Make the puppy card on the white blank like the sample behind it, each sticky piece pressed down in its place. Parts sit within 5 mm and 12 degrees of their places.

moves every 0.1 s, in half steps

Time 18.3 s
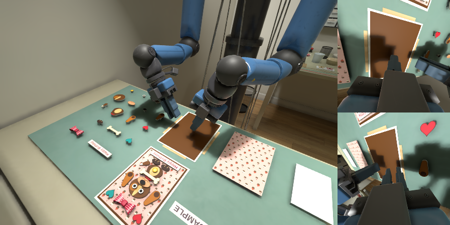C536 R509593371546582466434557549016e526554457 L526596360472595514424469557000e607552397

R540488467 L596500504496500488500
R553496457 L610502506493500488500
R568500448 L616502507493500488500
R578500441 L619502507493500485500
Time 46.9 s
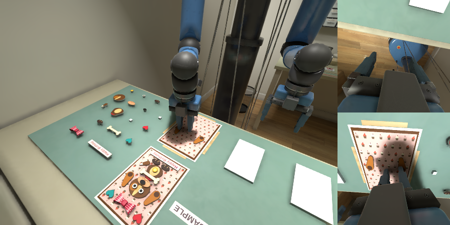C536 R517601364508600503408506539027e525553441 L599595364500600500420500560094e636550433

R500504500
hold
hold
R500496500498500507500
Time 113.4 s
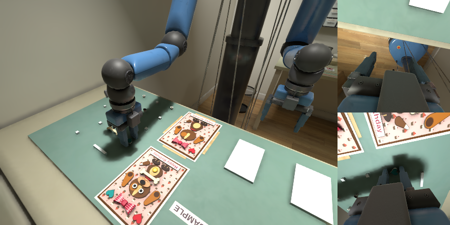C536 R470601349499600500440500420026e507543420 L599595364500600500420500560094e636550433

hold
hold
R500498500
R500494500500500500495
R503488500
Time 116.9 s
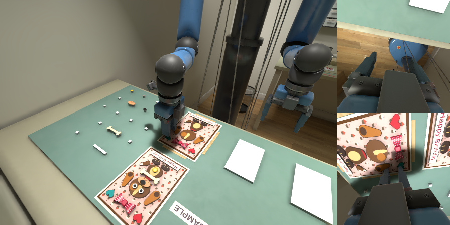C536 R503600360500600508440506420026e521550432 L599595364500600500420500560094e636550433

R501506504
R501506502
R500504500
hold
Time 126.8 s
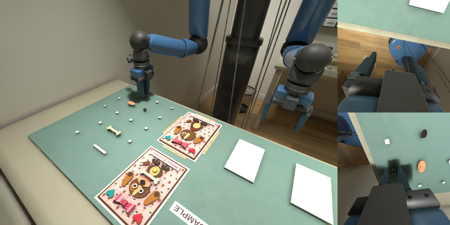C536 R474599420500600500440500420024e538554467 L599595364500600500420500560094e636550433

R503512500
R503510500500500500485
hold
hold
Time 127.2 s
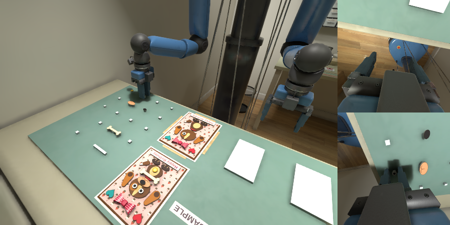C536 R474601420500600500440500420024e538553467 L599595364500600500420500560094e636550433

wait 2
R500500500
hold
R500494500
R500488497
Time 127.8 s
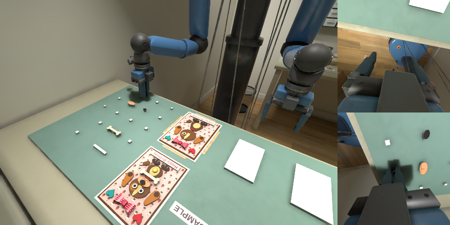C536 R474601420500600500440500420012e538553467 L599595364500600500420500560094e636550433

R509478486
R523472470
R536480448
R549492430
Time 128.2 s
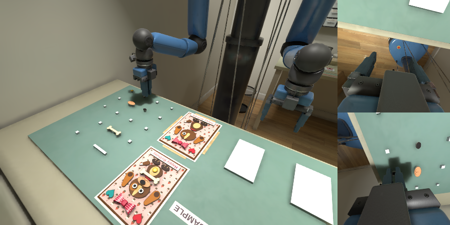C536 R479596414499600500440500420012e536554467 L599595364500600500420500560094e636550433

R560500414
R569502402
R571500398
R571500398
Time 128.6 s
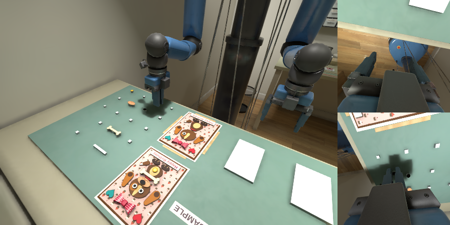C536 R493596393499600500440500420012e529554463 L599595364500600500420500560094e636550433

R571500398
R572500397
R572500397
R569500399
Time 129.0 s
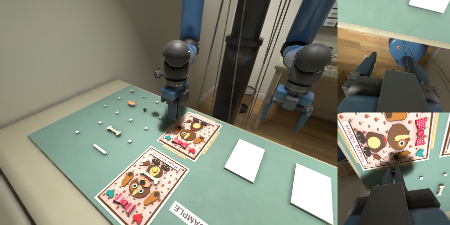C536 R509596371499600500440500420012e525554447 L599595364500600500420500560094e636550433

R559500412
R548502428
R534506452
R521510471
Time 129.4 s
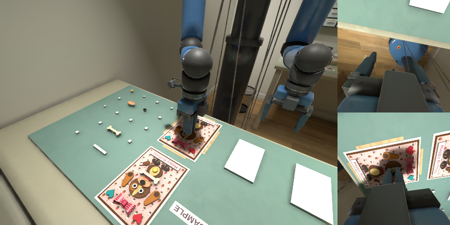C536 R520597355499600500440500420012e526551434 L599595363500600500420500560094e636550433

R507512487
R502510496
hold
hold
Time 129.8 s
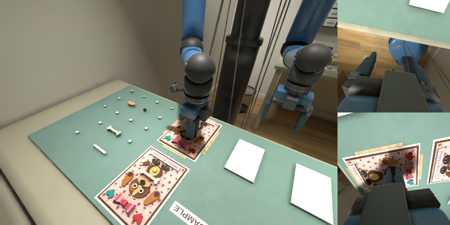C536 R521599353500600500440500420012e526550433 L599595364500600500420500560094e636550433

hold
R500506500
R500510500
R500510500
R500508500500500500506
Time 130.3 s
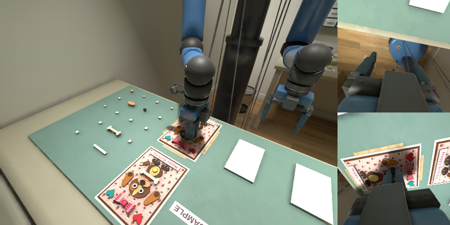C536 R521600353500600500440500420012e526551433 L599595364500600500420500560094e636550433

hold
hold
R500500500
hold
R500494500
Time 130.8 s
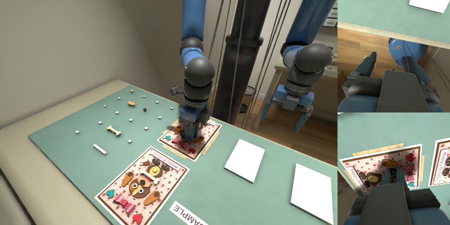C536 R521601353500600500440500420018e526551433 L599595364500600500420500560094e636550433

R503488500502500499500
R512488506502500493500
R521492511503500490500
R521496511503500490500
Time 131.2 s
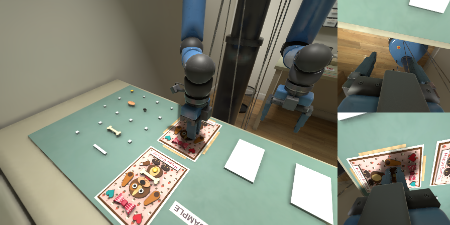C536 R524599354504600501440503420018e526551433 L599595364500600500420500560094e636550433

R519500508503500490500
R509504506
R501506502
R500506500
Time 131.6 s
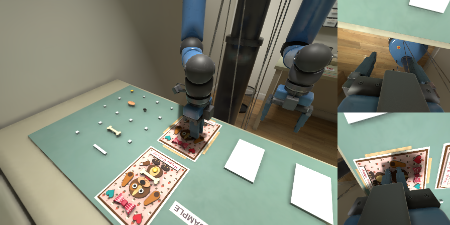C536 R526600355508600503440507420018e526551433 L599595364500600500420500560094e636550433

hold
hold
R500496500497500510500
R497490502495502516500
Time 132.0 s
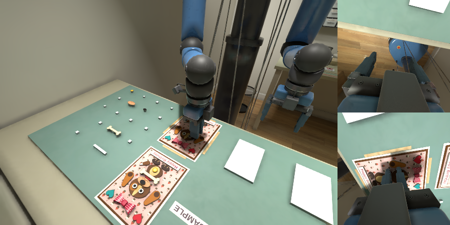C536 R526600355505600502440504420018e526551434 L599595364500600500420500560094e636550433

R486482511497510512500
R470476523498522504533
R449484539500536500500
R432494552500548500500
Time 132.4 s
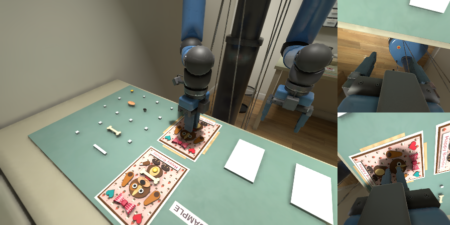C536 R519596360500600500428500431023e526552439 L599595364500600500420500560094e636550433

R419500565500558500500
R409500572500564500500
R405500573500568500500
R403500574501568502500
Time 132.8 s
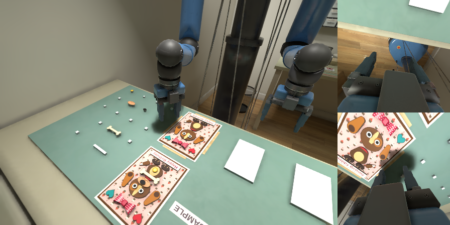C536 R500596376501600499404500472051e524554450 L599595364500600500420500560094e636550433

R403500574501568502500
R403500574501568502500
R401500575501570502500
R405500573500568500500
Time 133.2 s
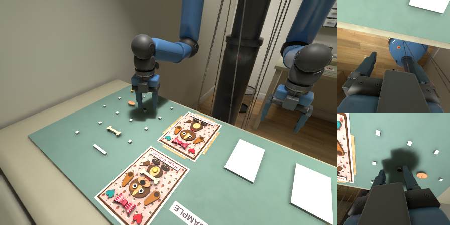C536 R478596392500600500403500524051e525554455 L599595364500600500420500560094e636550433

R417500563500558500500
R430502551501546502500
R451508535503532500500
R473512521503520500500
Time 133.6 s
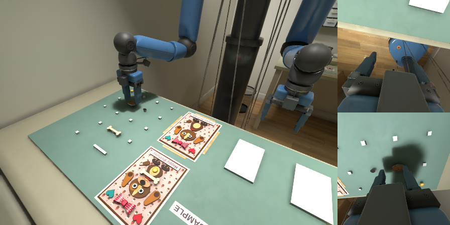C536 R463597404501600500418501557051e522554455 L599595364500600500420500560094e636550433

R487510510501510502500
R496508501
hold
hold
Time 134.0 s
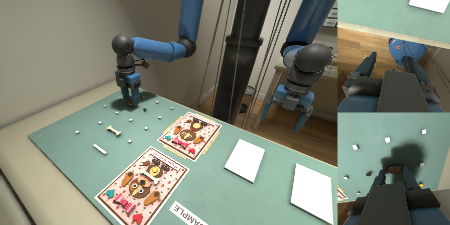C536 R462599405500600500420500561051e522554455 L599595364500600500420500560094e636550433

hold
R498504501
R498510501500498500500
R498512501
R500510500500500500485
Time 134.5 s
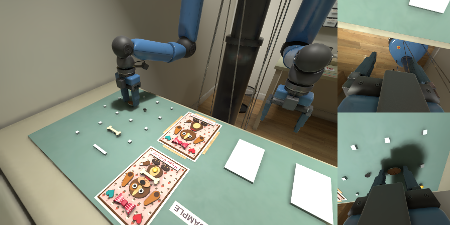C536 R461600405500600500420500560051e522554455 L599595364500600500420500560094e636550433

hold
hold
R500500500
hold
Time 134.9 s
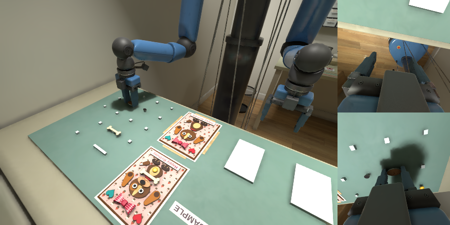C536 R461601405500600500420500560039e522554455 L599595364500600500420500560094e636550433

R500494500
R502486499500500500496
R513478490
R529472478
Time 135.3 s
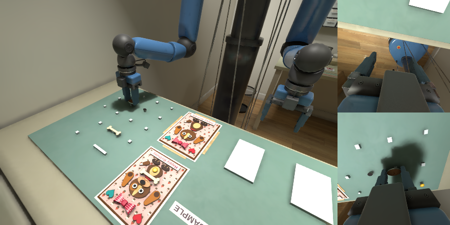C536 R463597403500600500420500560039e522554455 L599595364500600500420500560094e636550433

R549480465
R565494453
R578500443
R586498434
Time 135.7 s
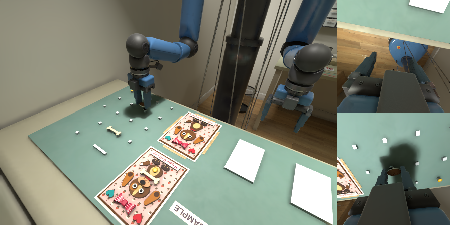C536 R479596392500600501420499560039e524554455 L599595364500600500420500560094e636550433

R589498432
R591500431
R591500431
R591500431
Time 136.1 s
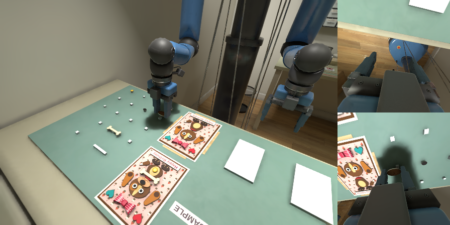C536 R498596377500600501420499560039e525554452 L599595364500600500420500560094e636550433

R589500429
R589500432
R576502442
R562504453
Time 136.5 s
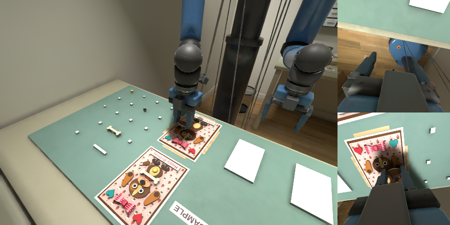C536 R515596365500600501420499560039e525553442 L599595364500600500420500560094e636550433

R542508466
R525514481
R511514492
R503508498
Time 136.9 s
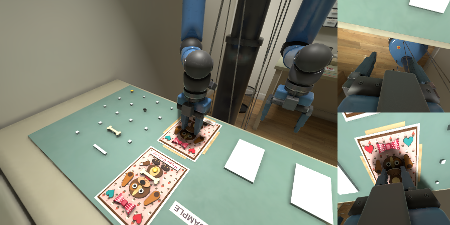C536 R521599360500600500420500560039e526552439 L599595364500600500420500560094e636550433

R500504500
hold
hold
hold
R500502500
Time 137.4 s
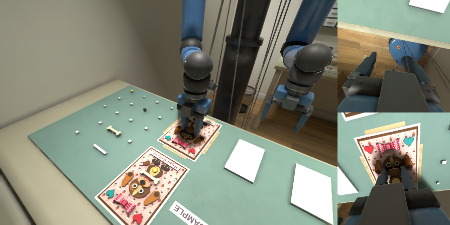C536 R521599360500600500420500560039e526552439 L599595364500600500420500560094e636550433

R500506500
R500508500
R500508500498500501510
R498504501498500501506
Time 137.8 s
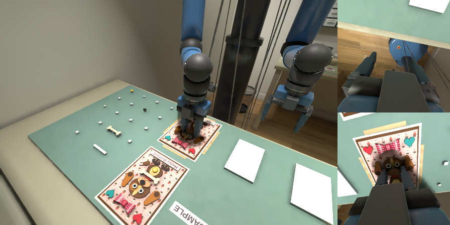C536 R521601360500600500420500560039e526552439 L599595364500600500420500560094e636550433

hold
hold
hold
R502494499
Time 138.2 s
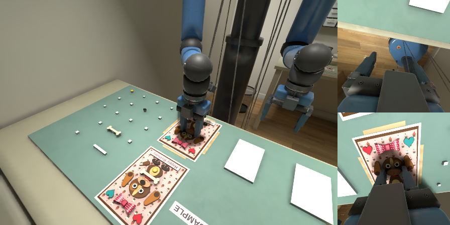C536 R521601360500600500420500560045e526552439 L599595364500600500420500560094e636550433

R504488499502500499500
R521488494501500494500
R537492486499500488500
R537496486500500487500
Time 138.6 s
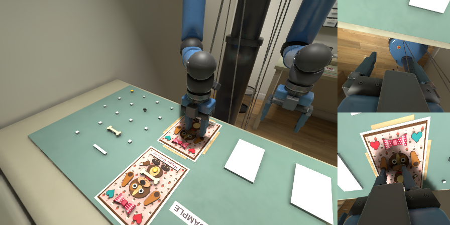C536 R527599358506600500420505560045e527552438 L599595364500600500420500560094e636550433

R528498491501500492500
R515502496
R504506499499500498500
hold
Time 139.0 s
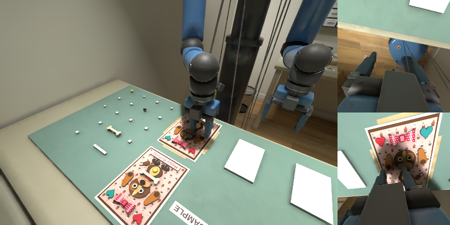C536 R530600357508600500420507560045e527552437 L599595364500600500420500560094e636550433

R500502500
R500502500
hold
hold
R500498500502500509500
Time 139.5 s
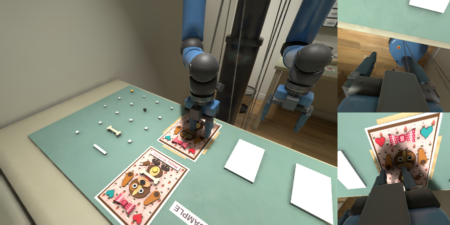C536 R530600357508600500420507560045e527552437 L599595364500600500420500560094e636550433

R497492500501500517500
R483482501500500513500
R465476504501500504527
R442484504500500500500
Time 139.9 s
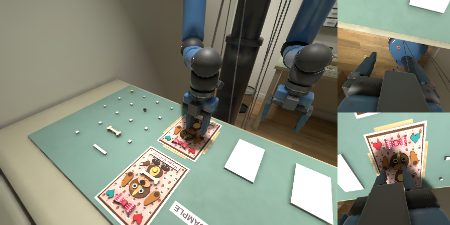C536 R524596357500600500420500560045e527552436 L599595364500600500420500560094e636550433

R420494503
R401500505
R391500505
R386500506
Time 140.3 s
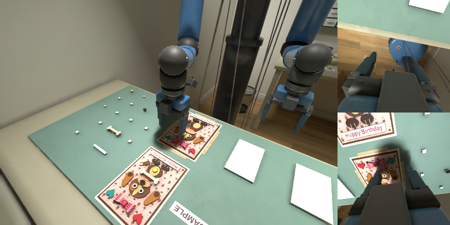C536 R502596359501600500420500560072e522551435 L599595364500600500420500560094e636550433

R386500506
R385500505
R385498505
R384498506
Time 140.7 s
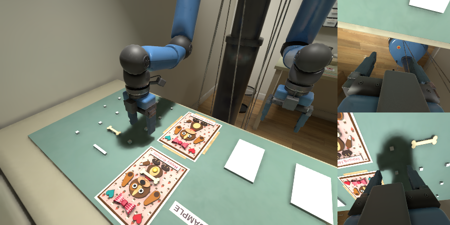C536 R476596360501600500420501560072e514549431 L599595364500600500420500560094e636550433

R388500505
R404500506
R422502504
R447506503
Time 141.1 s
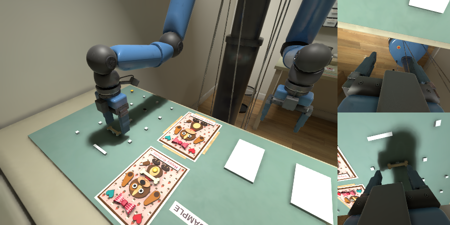C536 R456597361501600500420500560072e504545426 L599595364500600500420500560094e636550433

R468508501
R487510500
R497508500
R500504500
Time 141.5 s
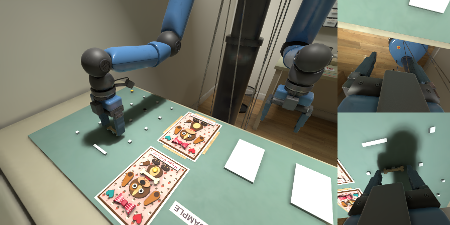C536 R454598361500600500420500560072e502544425 L599595364500600500420500560094e636550433

hold
hold
R502504499
R500510497500498500500
R499512498
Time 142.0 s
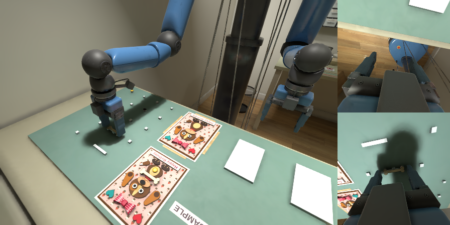C536 R454600361500600500420500559072e502544425 L599595364500600500420500560094e636550433

R500508500500500500485
R500504500
hold
hold
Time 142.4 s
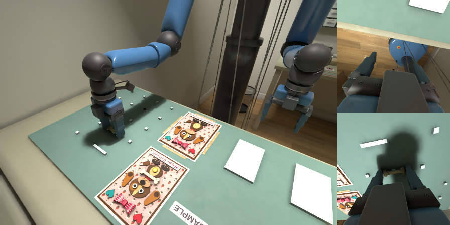C536 R454601361500600500420500559061e502544425 L599595364500600500420500560094e636550433

hold
hold
R500498500500500500495
R500494500
R503486500
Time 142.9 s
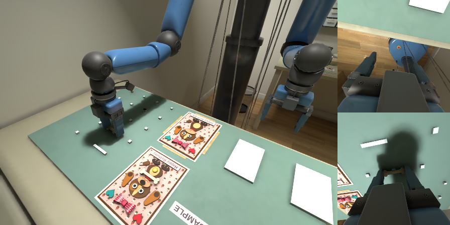C536 R454600361500600500420500559060e502544425 L599595364500600500420500560094e636550433

R520476503
R541472504
R568482503
R591494504
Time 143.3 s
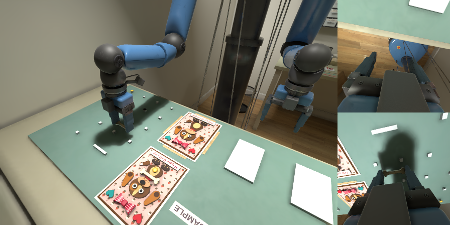C536 R462596361500600500420500560060e506546427 L599595364500600500420500560094e636550433

R610500506
R623500507
R629500507
R629500507
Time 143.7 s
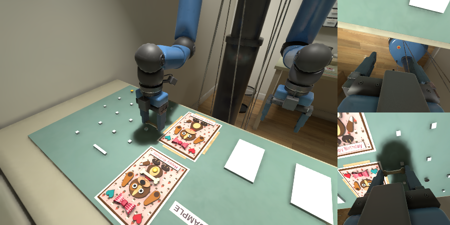C536 R492596363499600500420499559060e518551436 L599595364500600500420500560094e636550433

R629500507
R626500507
R612502505
R590506502
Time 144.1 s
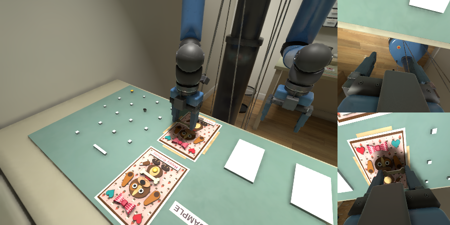C536 R518596364499600500420499559060e525553442 L599595364500600500420500560094e636550433

R560512502
R536514500
R517514499
R504510499
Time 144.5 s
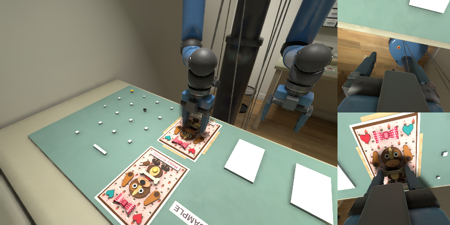C536 R525599364500600500420500560060e527553443 L599595364500600500420500560094e636550433

R500506500
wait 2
R500498500
hold
R500502500
